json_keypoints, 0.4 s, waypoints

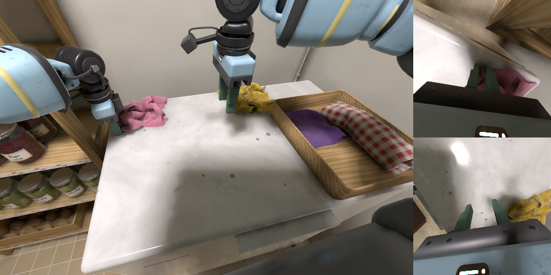R 530 -159 143, 1 1 -100, 100 -1 1, 44. L 648 153 13, 0 1 -100, 98 20 0, 14. Base. Camera 211 -21 391, 65 -18 -74, -26 -96 0
{"right": {"points": [529.5, -160.6, 263.1, 498.0, -158.8, 142.9, 562.2, -159.3, 143.3]}, "left": {"points": [648.0, 152.6, 133.2, 664.9, 156.8, 13.3, 631.2, 149.8, 13.2]}, "base": [0.0, 0.0, 0.000]}

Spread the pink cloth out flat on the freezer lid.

{"right": {"points": [530.1, -160.3, 262.8, 498.6, -158.5, 142.7, 562.8, -159.1, 143.0]}, "left": {"points": [643.1, 152.4, 129.2, 656.5, 155.0, 9.3, 630.8, 149.8, 9.2]}, "base": [0.0, 0.2, 0.000]}
